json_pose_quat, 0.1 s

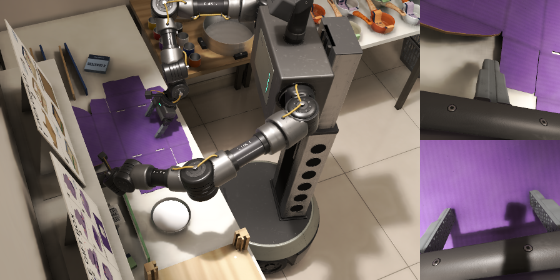R 513 -60 18, 47 12 -88, 26 -97 0, 104. L 690 171 43, 20 -67 -72, -97 -26 -2, 0. Base. Camera 580 1294 1675, -13 -60 -79, -99 14 6
{"right": {"position": [0.513, -0.060, 0.018], "rotation": [0.032, -0.960, -0.127, -0.246], "gripper": 0.104}, "left": {"position": [0.690, 0.171, 0.043], "rotation": [0.220, 0.733, -0.567, 0.305], "gripper": 0.000}, "base": [0.000, 0.000, 0.000]}

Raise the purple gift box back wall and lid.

{"right": {"position": [0.513, -0.059, 0.005], "rotation": [0.031, -0.963, -0.127, -0.237], "gripper": 0.103}, "left": {"position": [0.727, 0.174, 0.029], "rotation": [0.175, 0.747, -0.581, 0.272]}}
